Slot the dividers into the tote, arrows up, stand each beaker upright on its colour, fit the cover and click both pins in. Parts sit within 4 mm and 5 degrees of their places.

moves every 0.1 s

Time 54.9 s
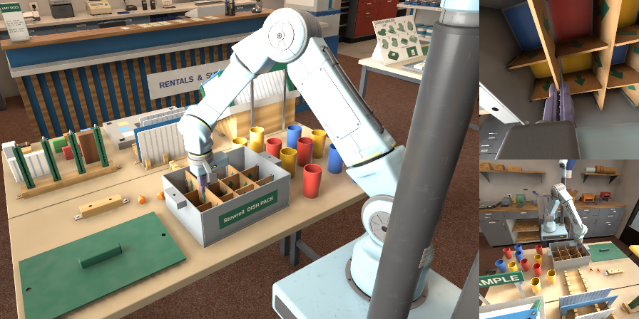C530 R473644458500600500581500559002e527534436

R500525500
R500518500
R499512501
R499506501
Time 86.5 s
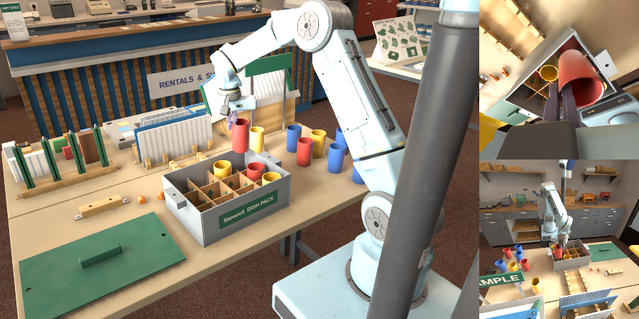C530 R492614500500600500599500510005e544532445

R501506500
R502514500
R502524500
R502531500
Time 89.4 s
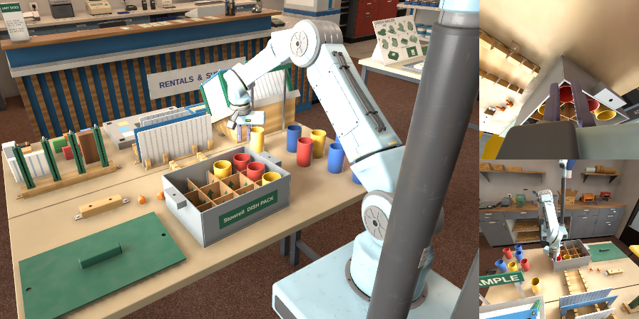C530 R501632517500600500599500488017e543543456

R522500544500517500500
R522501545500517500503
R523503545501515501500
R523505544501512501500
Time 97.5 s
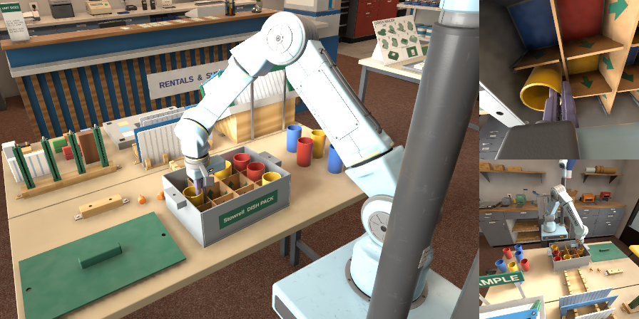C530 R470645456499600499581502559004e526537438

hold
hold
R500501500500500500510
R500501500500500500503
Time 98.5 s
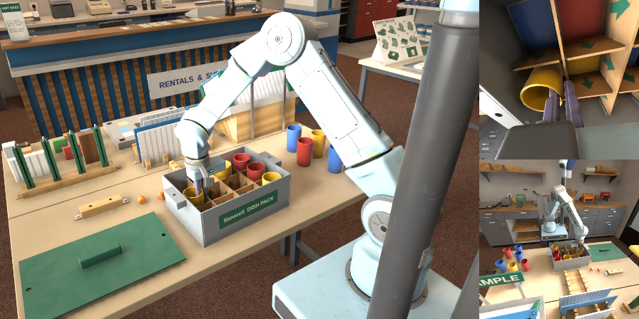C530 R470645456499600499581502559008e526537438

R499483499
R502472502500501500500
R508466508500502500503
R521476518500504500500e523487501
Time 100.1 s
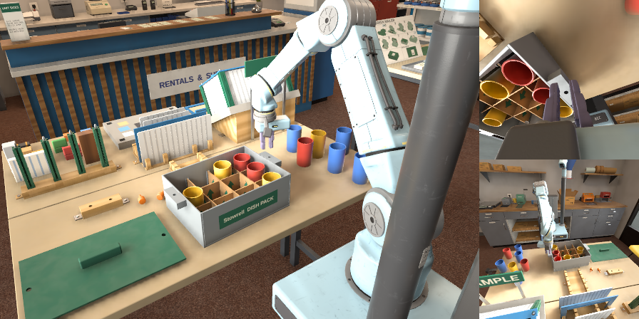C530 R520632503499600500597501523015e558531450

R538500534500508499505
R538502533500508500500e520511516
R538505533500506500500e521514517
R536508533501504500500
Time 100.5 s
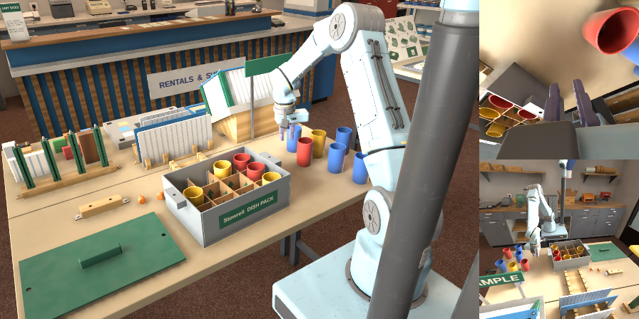C530 R535633516500600499599500513020e566536457

R533510530
R525509522500501500500
R516506514
R506503506
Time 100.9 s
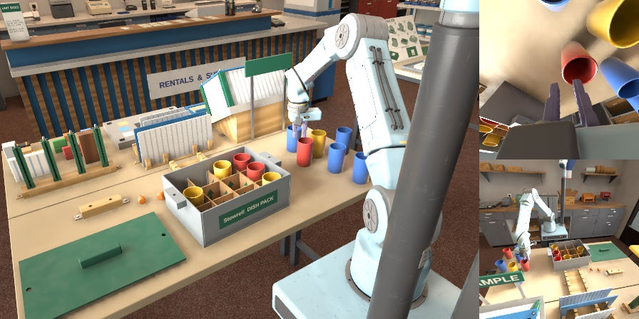C530 R547637528500600500599500510020e571542463

hold
R500500500
hold
R500501500
R500506501
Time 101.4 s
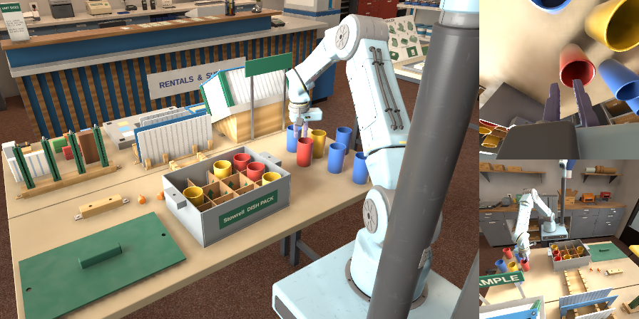C530 R548637529500600500599500510020e571542463

R500511501
R500516502
R500518501
R501516500
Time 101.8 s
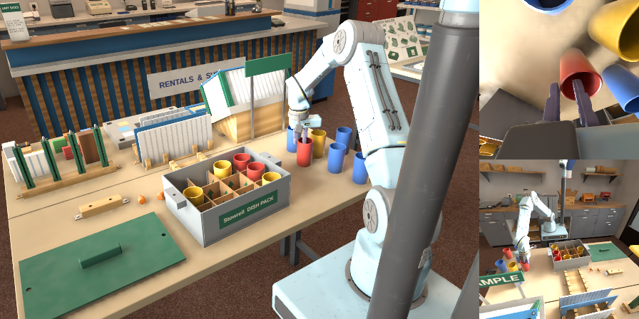C530 R548644529500600500599500510020e570546466

R502511500
R502505500
hold
hold
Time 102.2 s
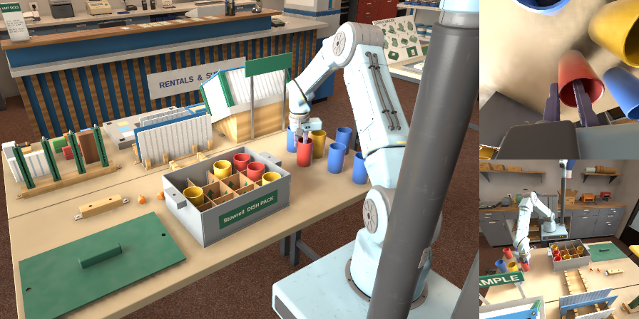C530 R549646529500600500599500510020e571547467

R500500500500500500480
hold
hold
hold
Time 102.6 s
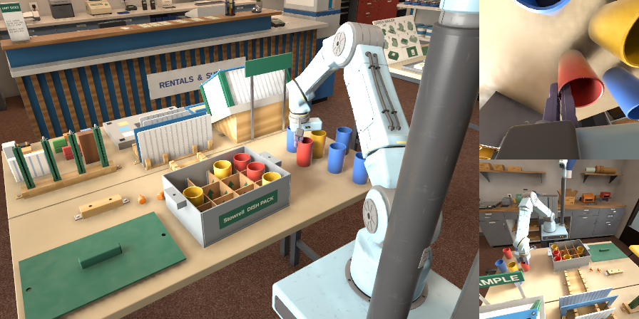C530 R549646529500600500599500510004e571547467

hold
hold
hold
hold
R499492500
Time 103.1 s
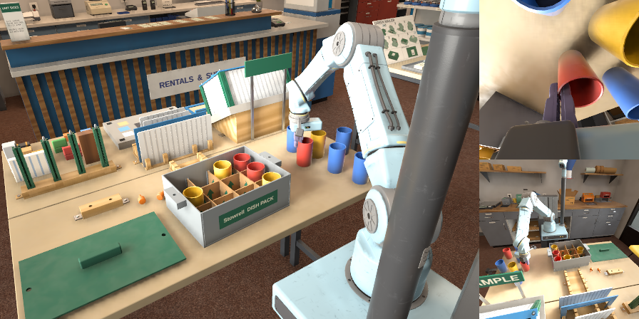C530 R549646529500600500599500510003e570547467

R499482500
R499468499
R497457496
R488455486
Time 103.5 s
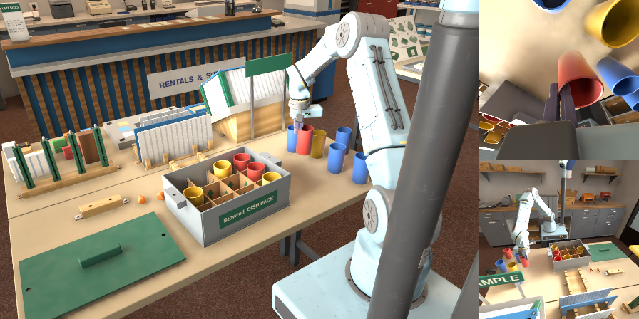C530 R548634529500600500599500510003e571541462

R478461476
R471468470
R469471466
R468476464500501500500e490479473
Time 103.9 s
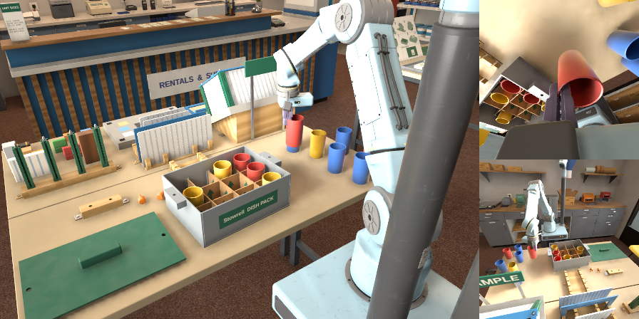C530 R535617514500600500600500510003e566529449

R466480463500503500500e490482475
R464488462500505500500
R463495461500507500500
R463499461500508500500
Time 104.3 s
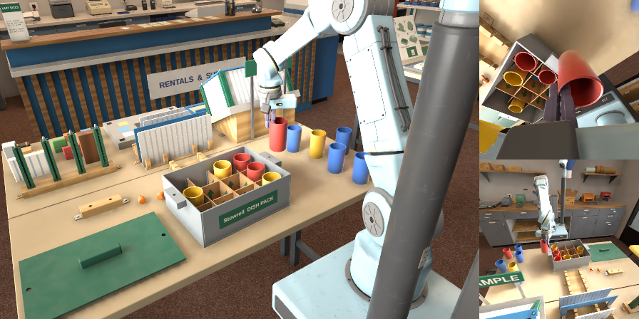C530 R520613497500600501600500501003e561522438

R463500460500509500500
R463501460500509500500
R464501461500509500500
R463501460499509500500
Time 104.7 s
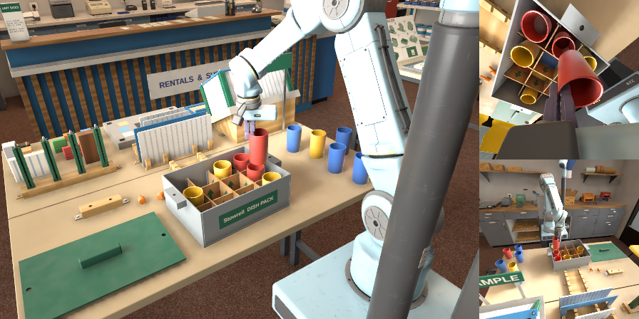C530 R504614479500600501599500487003e553519430

R463500460499509500500
R463500460500509500500
R463501460500509500500
R463501461500509500500
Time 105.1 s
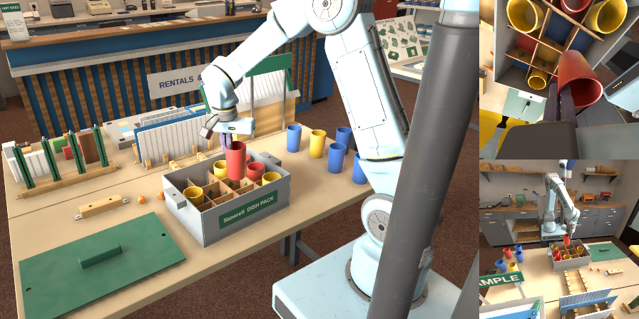C530 R490614463500600500597500475003e546518423

R463501461500509500500
R464500461500508500500
R466500463500508500500
R474500472500506500500e486504494
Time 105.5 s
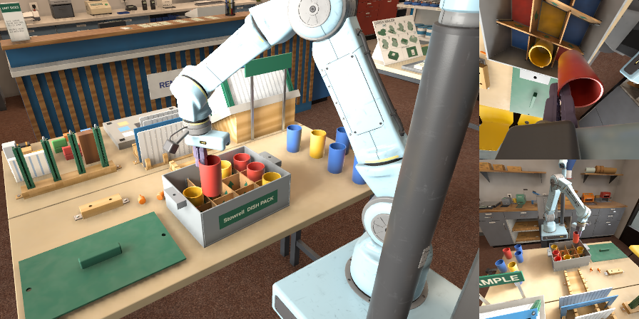C530 R473614444500600500592500462003e537520417

R484500483500504500500e492503498
R493500493
R497500497
hold
hold
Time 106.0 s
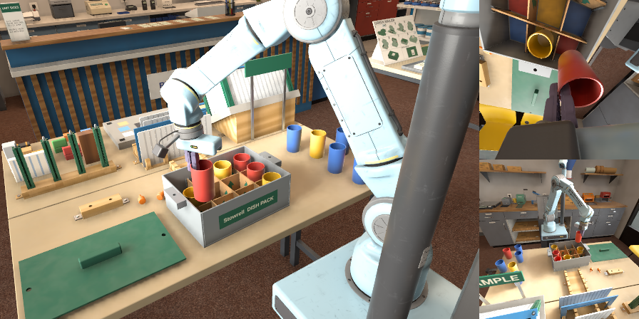C530 R470614441500600500591500459003e535520416

R501506501
R502513501499500500500
R502524501
R501531501499500500500
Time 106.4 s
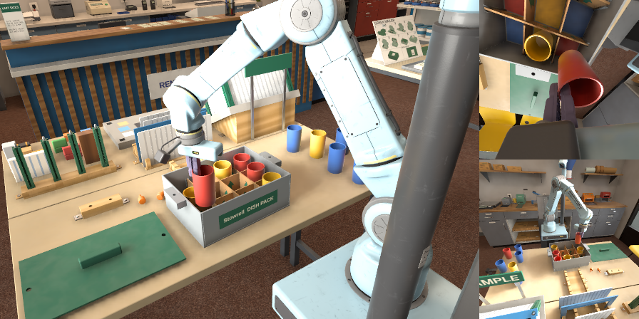C530 R470619441500600499591500459003e533522418

R500535501
R500536500
R500535500
R500531500
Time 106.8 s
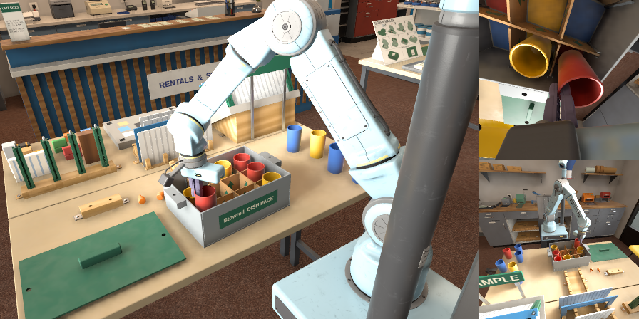C530 R470636441500600499591500459003e526528423

R500524500
R500516499
R501510499
R500506500
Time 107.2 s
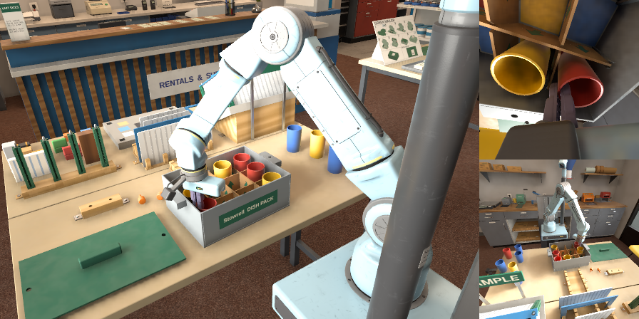C530 R470645441500600499591500459003e521532425

R500503500
hold
hold
R500501500500500500510
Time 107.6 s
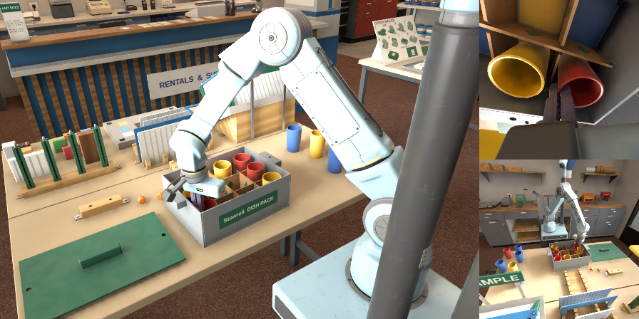C530 R470645441500600499591500459003e521532425

R500501500500500500508
hold
hold
hold
hold
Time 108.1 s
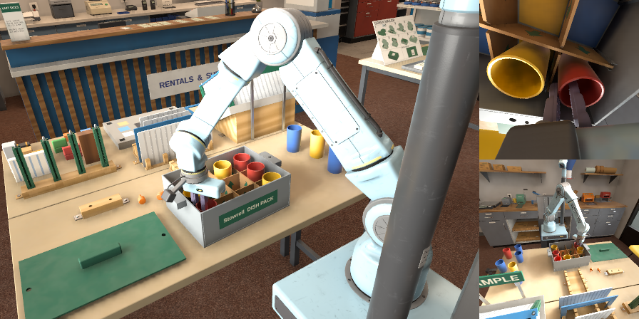C530 R470645441500600499591500459014e521532425

R499491501
R500481502
R505472506
R510468513500501500500
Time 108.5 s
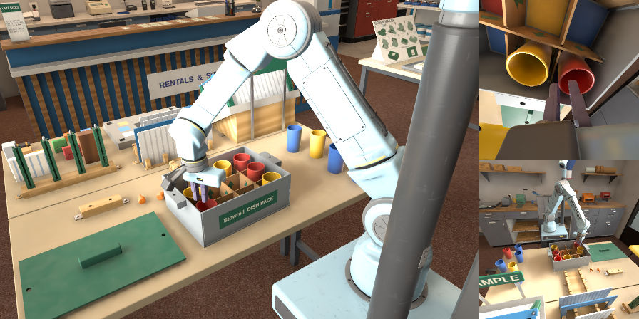C530 R471638442500600499591500459014e525529423

R520478526500502500500e525489508
R529492538500503500500
R534500544499504500500
R534500543500503500503
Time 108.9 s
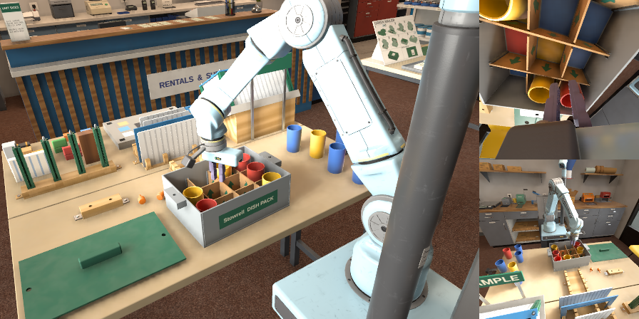C530 R484632460500600499589500455014e535526429

R534500543500503500503
R533501544500503500500
R534501544500504500500
R534500544501504500500
